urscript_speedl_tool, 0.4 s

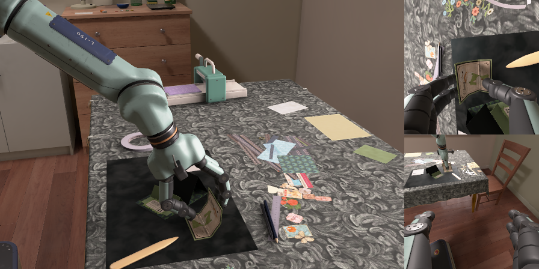R -669 312 541, 76 65 -9, -12 1 -99, 152, tips 0 -92 177, 15 90 178, -15 90 178. L -3 495 730, 39 91 11, -88 41 -25, 47, tips 0 34 176, 15 -36 178, -15 -35 178. Camera 549, 0 41 91, 100 1 0

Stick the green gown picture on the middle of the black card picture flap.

speedl(in_tool([0.000, 0.000, 0.000, 0.00, 0.00, 0.00]), a=5) # right
rq_move(0) # right
set_thumb([0.000, 0.000, 0.000]) # right
set_index([0.000, 0.000, 0.000]) # right
set_middle([0.000, 0.000, 0.000]) # right
speedl(in_tool([0.002, -0.008, -0.008, -0.36, 0.00, 0.00]), a=5) # left
rq_move(201) # left
set_thumb([0.000, -0.016, 0.000]) # left
set_index([0.000, 0.012, 0.001]) # left
set_middle([0.000, 0.014, 0.001]) # left
